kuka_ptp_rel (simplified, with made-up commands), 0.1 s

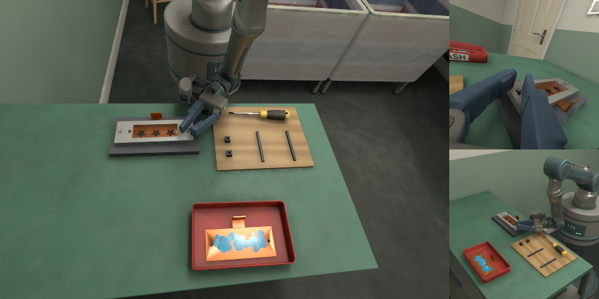R joints 15 60 139 -136 101 14, 440 -285 57, 53 -85 -5, -85 -53 -1, 16. Torso joints 145. Base. Camera 818 -426 604, -41 33 -85, 47 88 11

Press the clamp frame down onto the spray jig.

PTP_REL {A1 -0.02, A2 -0.29, A3 0.19, A4 0.05, A5 0.15, A6 0.01}
GRIP(16.2)
